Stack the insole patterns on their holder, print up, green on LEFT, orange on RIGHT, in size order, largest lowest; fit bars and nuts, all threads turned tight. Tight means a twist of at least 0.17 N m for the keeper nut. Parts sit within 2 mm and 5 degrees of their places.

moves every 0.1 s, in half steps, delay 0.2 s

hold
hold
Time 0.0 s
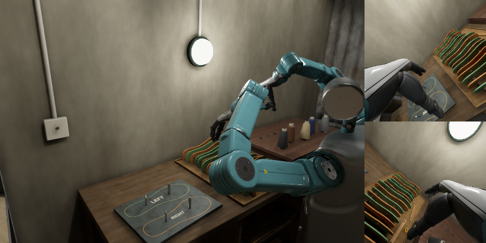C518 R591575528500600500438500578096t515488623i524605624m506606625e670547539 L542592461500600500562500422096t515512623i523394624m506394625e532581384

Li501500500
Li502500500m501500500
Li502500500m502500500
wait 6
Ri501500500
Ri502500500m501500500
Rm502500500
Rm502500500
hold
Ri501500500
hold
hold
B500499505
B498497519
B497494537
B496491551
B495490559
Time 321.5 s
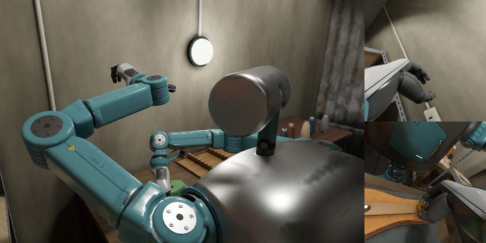C518 R487640432500600501489501401014t513531624i524563626m506558624e555591469 L450541459452555569550581470032t515476625i524430625m506430625e435554368

R501498499497602500500m500496499e566464534
R501498499497590500500
R501498496499582501500
R502500494499580501500e520488507
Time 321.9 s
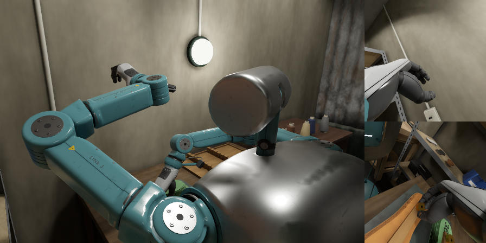C518 R487640432501600501424501435014t513531624i524562625m506557624e569584477 L450541459452555569550581470032t515476625i524430625m506430625e435554368

R502500494499578501500e509530502
R500500494499582501500
R500500494500594500500t506516495m501497498
R498500493500604500500
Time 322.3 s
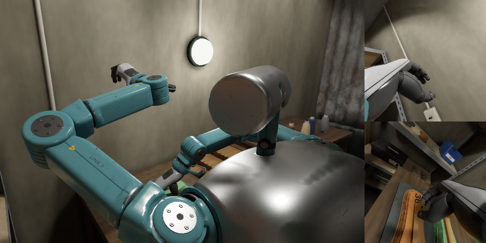C518 R487640432501600500401501488014t512530624i524562625m506557625e571585477 L450541459452555569550581470032t515476625i524430625m506430625e436554368

R498500493500610503500
R495498493500614503500
R495498493501618501500t507516495m500498499e403504438
R494498492500618500500e404468431
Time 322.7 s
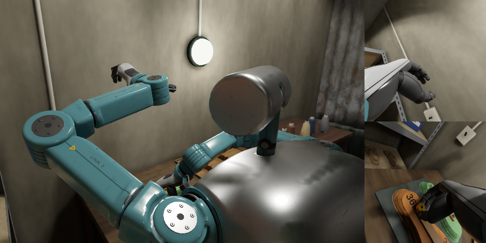C518 R488640433501600499422501562014t512530624i524561625m506557624e557589471 L450541459452555569550581470032t515476625i524430625m506430625e436554368

R493498493501618501500e413464429
R491498495504612501500t506512497i498493498e431486433
R490498496504574501500t502504499i499498499m500499500e456498453
R491498498501534501500t500499500i500501500m500500499e480496477
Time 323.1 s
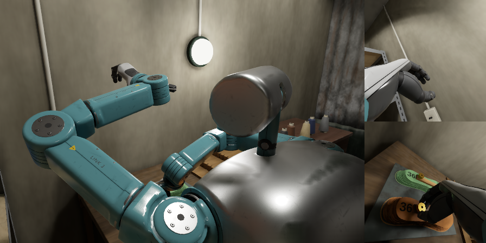C518 R488640432501600499495501600015t512530624i524562625m506558624e540585457 L451541459452555569550581470032t515476625i524430625m506430625e436554368

Rt501498500m500500499
Rt502498500i500501500m500501499
Rt501498500i500502500m500501500
Rt501496500i500506500m500506500
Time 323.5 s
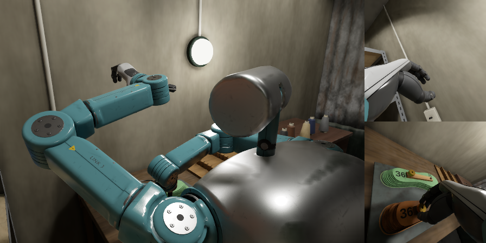C518 R488640432501600500510500600020t512528624i524563626m506561625e538585455 L450541459452555569550581470032t515476625i524430625m506430625e436554368

Rt502497500i500505500m501507500
R496500499500474503500t502499500m501507500
R496500499499428501500m500503500
R499500499500396500500t501501500e554468556
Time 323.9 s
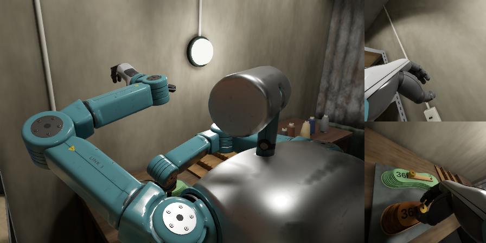C518 R487640432500600500503500600029t514524624i524568626m507568625e538584455 L450541459452555569550581470032t515476625i524430625m506430625e435554368

R500500500500384500500m500499500
R500500500499382501500e585476567
R500500500499382501500
R503500500499384501500e588488551
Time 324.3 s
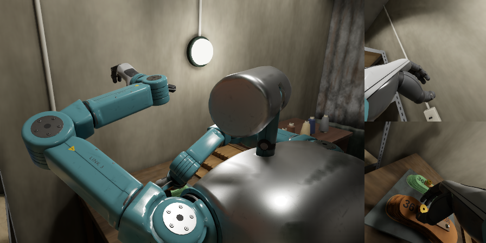C518 R486640431500600500429500571028t514525624i524569626m507569625e552578468 L450541459452555569550581470032t515476625i524430625m506430625e435554368

R503500500497386500500
R500500500497394500500e555474522
R499498501499412501500
R497496503499426501500
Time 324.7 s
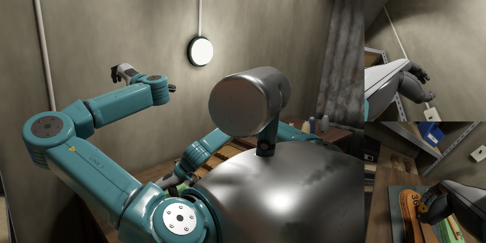C518 R487640431501600501400501496028t515525624i524569626m507569625e567575476 L450541459452555569550581470032t515476625i524430625m506430625e436554368

R496498502497430500500
R496500502499430501500e499546504
R499500499499428501500e492584501
R500500500500424500500t501501500e481598491
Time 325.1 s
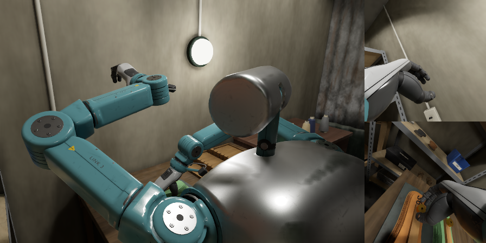C518 R487640431500600500416500446029t515525624i524569626m507569625e569577476 L450541459452555569550581470032t515476625i524430625m506430625e436554368

R500502500500412500500
R500502500500398500500
R499500499500388500500t500501500
R501500499500382500500i500498500
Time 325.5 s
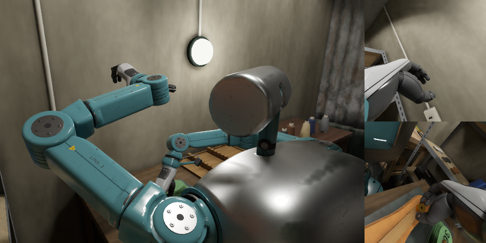C518 R487640431500600500465500406028t515525624i524569626m507569625e561592472 L450541459452555569550581470032t515476625i524430625m506430625e436554368

R501500499503382500500t500505500i500494500m500496500e401478425
R500500500503382500500e407462418
R499498501503412500500i500494500m500496501
R500498500503452500500t500504500m500496501
